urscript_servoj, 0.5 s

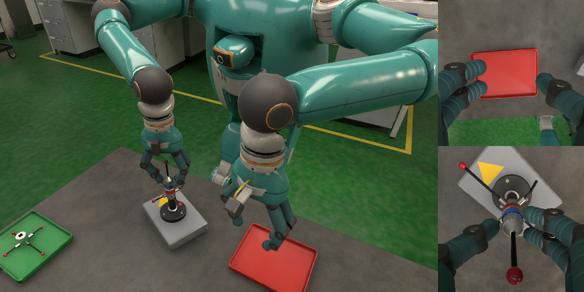R joints 106 23 -87 74 -87 76 132, 502 56 154, 0 1 -100, -50 86 0, 22, tips 0 -20 145, 12 19 147, -12 20 147. L joints 87 71 -66 87 -89 87 -54, 546 318 216, 1 0 -100, 0 -100 0, 47, tips 0 33 146, 12 -31 147, -12 -31 147. Torso joints 443. Base. Camera 826 458 613, -64 -49 -59, -61 80 -1
servoj([1.8521, 0.4051, -1.5225, 1.2839, -1.5103, 1.3323, 2.3035]) # right
rq_move(210) # right
set_thumb([0.000, -0.020, 0.145]) # right
set_index([0.012, 0.019, 0.147]) # right
set_middle([-0.012, 0.020, 0.147]) # right
servoj([1.5215, 1.2306, -1.1524, 1.5176, -1.5565, 1.5252, -0.9398]) # left
rq_move(159) # left
set_thumb([0.000, 0.033, 0.146]) # left
set_index([0.012, -0.031, 0.147]) # left
set_middle([-0.012, -0.031, 0.147]) # left
set_torso([0.443])
set_base([0.000, 0.000, 0.0000])

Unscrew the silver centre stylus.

servoj([1.8581, 0.4039, -1.5325, 1.2869, -1.5028, 1.3306, 2.9108]) # right
rq_move(209) # right
set_index([0.012, 0.020, 0.147]) # right
rq_move(158) # left
set_index([0.012, -0.032, 0.147]) # left
set_middle([-0.012, -0.032, 0.147]) # left
set_base([0.000, 0.000, 0.0001])
